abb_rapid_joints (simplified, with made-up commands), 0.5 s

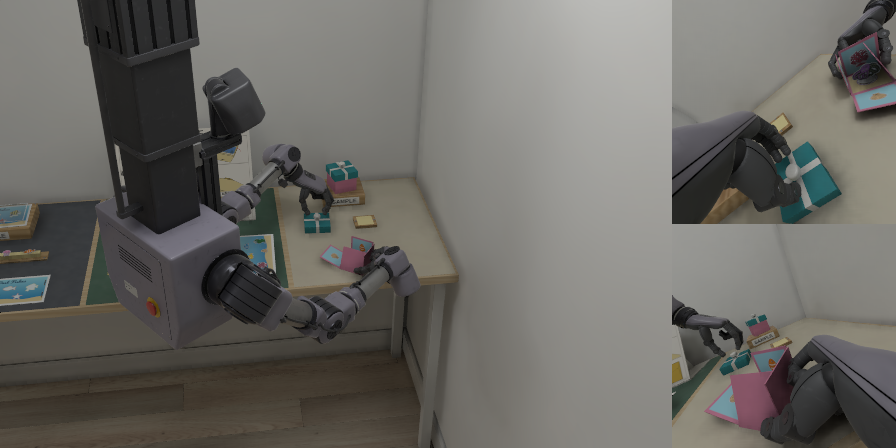R joints 40 -9 56 59 -63 -8, 656 36 823, -19 84 -50, 94 30 14, 45, tips 16 6 124, 22 42 64, 5 90 125, -11 38 58, -27 36 54. L joints 53 11 55 35 -79 -44, 710 297 858, 4 -4 -100, -77 64 -6, 37, tips 15 -20 124, 23 -73 125, 5 -72 125, -11 -40 66, -27 -37 59. Torso joints 445. Base. Camera -729 -1246 2187, 59 59 -55, 71 -70 0
T_ROB_R: MoveAbsJ [39.9,-8.8,56.2,58.7,-63.5,-8.4], v10, fine, tool0;
T_ROB_R: g_MoveTo 44.9;
T_ROB_R: Set_thumb [16.3,6.4,123.8];
T_ROB_R: Set_index [21.7,42.1,63.8];
T_ROB_R: Set_middle [5.0,90.5,124.7];
T_ROB_R: Set_ring [-11.3,37.9,58.5];
T_ROB_R: Set_little [-26.8,36.1,54.4];
T_ROB_L: MoveAbsJ [52.8,11.0,54.9,35.5,-79.4,-44.4], v10, fine, tool0;
T_ROB_L: g_MoveTo 36.9;
T_ROB_L: Set_thumb [15.2,-20.3,124.2];
T_ROB_L: Set_index [22.8,-72.7,124.8];
T_ROB_L: Set_middle [5.0,-71.8,125.1];
T_ROB_L: Set_ring [-11.3,-39.9,66.1];
T_ROB_L: Set_little [-26.9,-37.0,59.3];
Set_torso [445.0];
Set_base [0.0,0.0,0.0];

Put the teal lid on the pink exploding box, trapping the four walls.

T_ROB_R: MoveAbsJ [39.9,-8.8,56.1,58.9,-63.4,-8.5], v10, fine, tool0;
T_ROB_R: g_MoveTo 41.4;
T_ROB_R: Set_thumb [15.6,7.3,123.9];
T_ROB_R: Set_index [21.6,42.2,63.6];
T_ROB_R: Set_middle [5.0,85.0,124.7];
T_ROB_R: Set_ring [-10.8,37.5,58.9];
T_ROB_R: Set_little [-27.0,36.6,53.9];
T_ROB_L: MoveAbsJ [52.3,10.8,52.7,35.7,-77.0,-45.9], v40, fine, tool0;
T_ROB_L: g_MoveTo 22.7;
T_ROB_L: Set_thumb [15.2,-27.4,124.2];
T_ROB_L: Set_index [22.6,-67.4,124.8];
T_ROB_L: Set_middle [5.0,-62.1,125.1];
T_ROB_L: Set_ring [-11.8,-39.8,65.6];
T_ROB_L: Set_little [-26.7,-37.1,59.4];
